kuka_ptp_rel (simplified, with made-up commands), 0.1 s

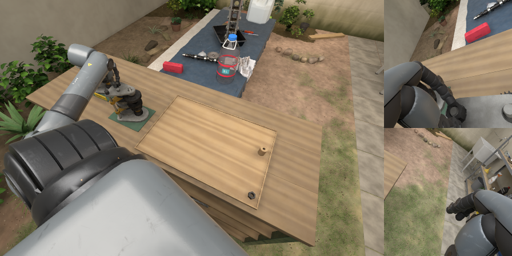R joints 5 136 -28 134 70 -17 63, 486 -381 331, 0 0 -100, 100 0 0, 96, tips 17 -13 122, 29 106 123, 6 107 125, -18 107 121. L joints -24 49 38 91 42 -63 19, 324 758 208, 1 0 -100, -68 -73 -1, 10, tips 18 -27 123, 25 -62 123, 6 -45 63, -13 -42 57. Torso joints 815. Base. Head 43 54. Camera 103 49 720, 43 40 -81, 68 -73 0

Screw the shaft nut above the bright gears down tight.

R: PTP_REL {A1 0.02, A2 0.03, A3 -0.06, A4 0.00, A5 0.01, A6 0.06, A7 -0.02}
L: PTP_REL {A1 -0.19, A2 0.85, A3 0.46, A4 -1.02, A5 3.81, A6 0.34, A7 -5.24}
L: GRIP(0.0)
